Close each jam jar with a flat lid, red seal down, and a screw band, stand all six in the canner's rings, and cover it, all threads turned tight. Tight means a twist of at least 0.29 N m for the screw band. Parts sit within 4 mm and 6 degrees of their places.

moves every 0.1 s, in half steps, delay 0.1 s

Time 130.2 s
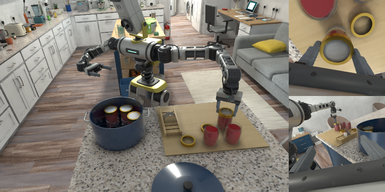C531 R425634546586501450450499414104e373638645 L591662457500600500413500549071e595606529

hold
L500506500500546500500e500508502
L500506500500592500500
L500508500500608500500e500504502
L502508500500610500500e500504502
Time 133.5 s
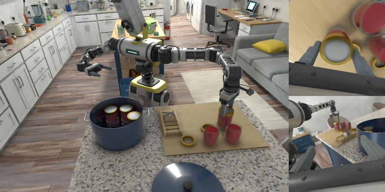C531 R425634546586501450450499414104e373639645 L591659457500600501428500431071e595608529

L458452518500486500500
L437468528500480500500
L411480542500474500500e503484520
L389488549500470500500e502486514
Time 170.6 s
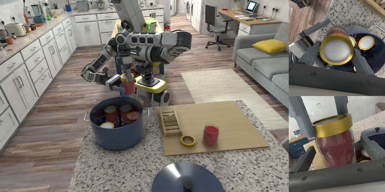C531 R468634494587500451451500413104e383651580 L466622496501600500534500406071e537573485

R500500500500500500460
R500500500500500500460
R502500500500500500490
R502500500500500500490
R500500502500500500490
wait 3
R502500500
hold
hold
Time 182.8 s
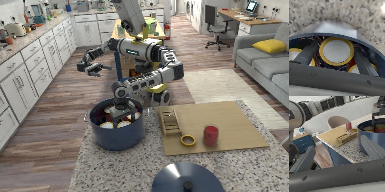C531 R425634546587500450450500413104e373641645 L463663439500600500416500446083e527604472

L500448500
L502430502500502500500
L511424507500506500494
L534432516500512500500
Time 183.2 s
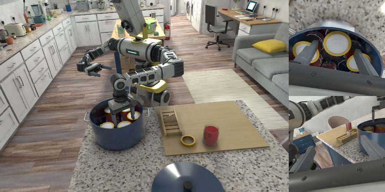C531 R425634546587500450450500413104e373641645 L463654440500600500415500447083e527600473

L558450527500516500500
L584470539500520500500
L603486549502524500500
L610502554502524500500
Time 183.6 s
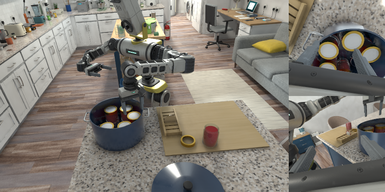C531 R425634546587500450450500413104e373641645 L478642447500600499409500459077e540597475

L610516554502524500500
L608528552502526498500
L606536551500526498500
L601544549500522500500
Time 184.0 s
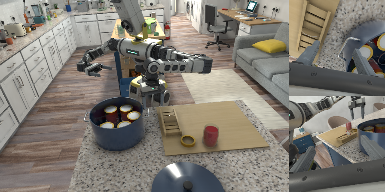C531 R425634546587500450450500413104e373641645 L499645457500600500403500475077e564604485

L593546546502520500500
L571538535502516498500
L547528522502510498500
L524514511
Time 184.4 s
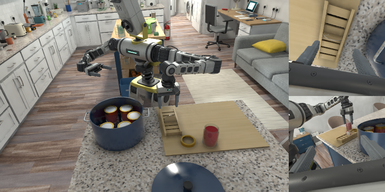C531 R425634546587500450450500413104e373641645 L519654467500600499400500491077e581612500

hold
hold
hold
L500522500500502500500e499508504
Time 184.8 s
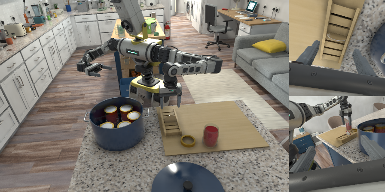C531 R425634546587500450450500413104e373641645 L521655468500600500400500492077e583613503

L502546498e503510506
L502566498
L500576498
L500566500
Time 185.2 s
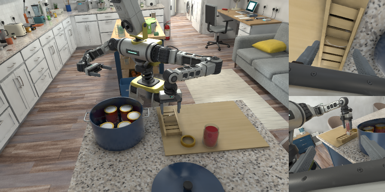C531 R425634546587500450450500413104e373641645 L521664468500600500400500493077e583615504

L500548500
L500534500
L500526500
L500514500
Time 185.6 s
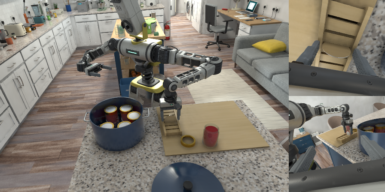C531 R425634546587500450450500413104e373641645 L521677468500600500400500493077e583614504

L500504500
hold
L500500500500500500487
hold
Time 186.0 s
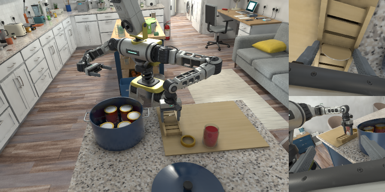C531 R425634546587500450450500413104e373641645 L521678468500600500400500493077e583614504

hold
L500500500500500500496
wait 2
L500498500
L500482500
L500466500
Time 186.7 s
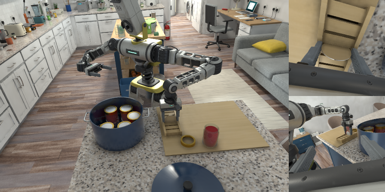C531 R425634546587500450450500413104e373641645 L521677468500600500400500493066e583614504

L500468500
L500478498
L501492494
L500502488
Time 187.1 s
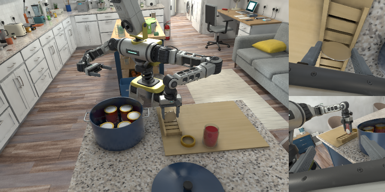C531 R425634546587500450450500413104e373641645 L521671468500600500400500493066e584614504

L501510490
L501514496
L500510500
R500500500
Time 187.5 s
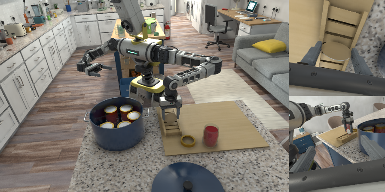C531 R425634546587500450450500413104e373641645 L522673466500600500400500493066e583614503

hold
hold
L500482500
L500456500
L500440500500498500500
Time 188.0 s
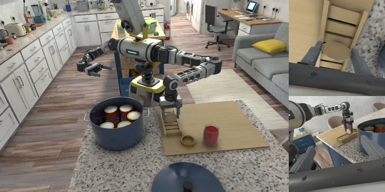C531 R425634546587500450450500413104e373641645 L522672466500600500400500493066e583614504

L500440500500494500500
L502452498500474500500
L504462497500450500500
L511466492502424500500e498502500
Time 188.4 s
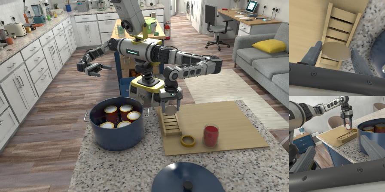C531 R425634546587500450450500413104e373641645 L522659466500600500401500484066e583613503

L519468487500404500500e500504502
L528476480500394500500e503506506
L535486475500392500500e505506507
L541494472500394500500e508506511
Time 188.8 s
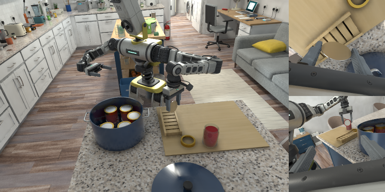C531 R425634546587500450450500413104e373641645 L525653464500600500426500433066e583614504

L542498470500394500500e508506511
L544500470500392500500
L544500470500392500500
L544500470500392500500
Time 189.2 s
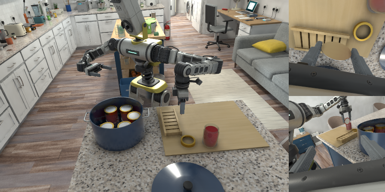C531 R425634546587500450450500413104e373641645 L535651457500600500509500400066e584615506

L544498468500392498500
L544498468500394498500e500502502
L544496468498394500500e500508502
L546496470498392500500
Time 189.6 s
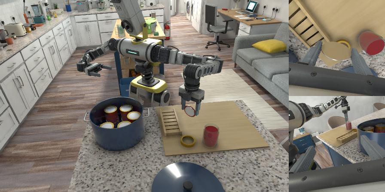C531 R425634546587500450450500413104e373641645 L545651450500600501579501439066e585615507

L548498469500394500500
L546496468500398498500
L542496468500406498500
L535498475500426500500
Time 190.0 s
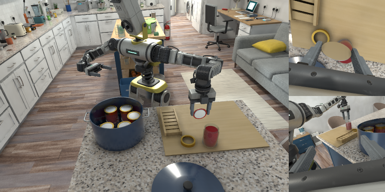C531 R425634546587500450450500413104e373641645 L555650443500600500599500515066e585615506

L524500485500450500500
L511498492500476500500
L504498497
hold
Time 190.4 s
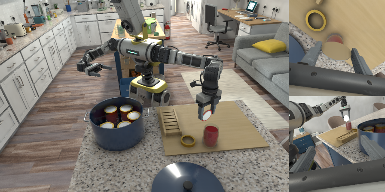C531 R425634546587500450450500413104e373641645 L561650439500600500585500553066e584614505

L500500500
L500502500
L498516502
L497528504
L500528502
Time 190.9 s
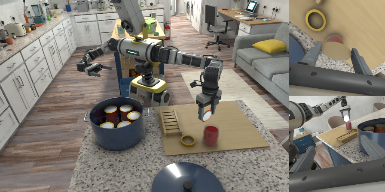C531 R425634546587500450450500413104e373641645 L561651439500600500585500553066e584614505

L504522497
L507514489
L510508483
L513508478
